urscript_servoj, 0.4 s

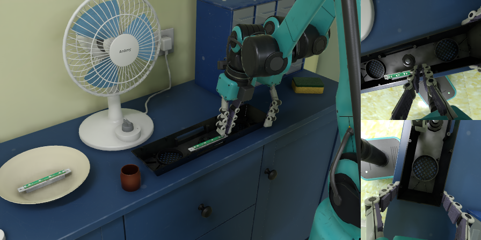R joints 26 28 157 14 91 -97, 406 -289 23, 8 23 -97, 95 -32 0, 100. L joints -42 30 143 -6 81 21, 424 -145 53, 18 -2 -98, -37 -93 -4, 8. Torso joints 114. Camera 37 644 599, 48 -71 -52, -83 -56 0
servoj([0.4458, 0.4854, 2.7424, 0.2460, 1.5967, -1.6843]) # right
rq_move(35) # right
servoj([-0.7383, 0.5160, 2.5037, -0.1029, 1.4218, 0.3620]) # left
rq_move(237) # left
set_torso([0.114])

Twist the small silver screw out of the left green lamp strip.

servoj([0.4461, 0.4848, 2.7414, 0.2455, 1.5969, -1.6847]) # right
rq_move(45) # right
servoj([-0.6999, 0.5096, 2.5272, -0.0128, 1.3854, -0.2098]) # left
rq_move(255) # left
